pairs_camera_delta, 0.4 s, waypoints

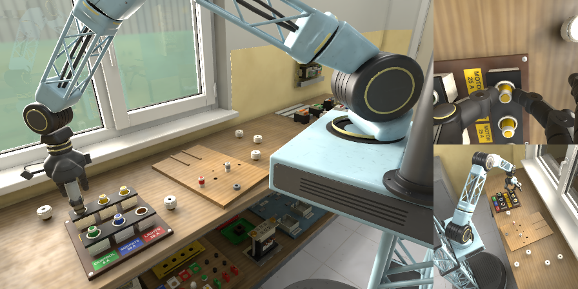R -412 177 780, 5 91 41, -53 -33 78, 16, tips 0 -21 175, 30 98 176, 0 18 178, -30 98 175. Camera 544, -5 -91 -41

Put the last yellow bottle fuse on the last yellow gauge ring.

position x=+0 y=+0 z=+0 rotation rx=+0.0 ry=-0.7 rz=-0.3 grip=+3 thumb thumb_x=+0 thumb_y=-2 thumb_z=+0 index index_x=+0 index_y=+0 index_z=+0 middle middle_x=+0 middle_y=+1 middle_z=+0 ring ring_x=+0 ring_y=+0 ring_z=+0
